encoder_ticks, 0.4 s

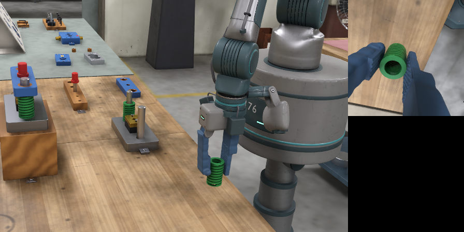R joints -24 43 111 0 26 -49, 496 207 73, 0 0 -100, -95 30 0, 32. Torso joints 296. Base. Camera 1159 839 561, -59 -72 -38, -79 61 7
1776,2537,3310,2049,2342,1493,32,296,0,0,2048

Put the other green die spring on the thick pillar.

1885,2448,3375,2045,2369,1387,21,296,0,0,2048
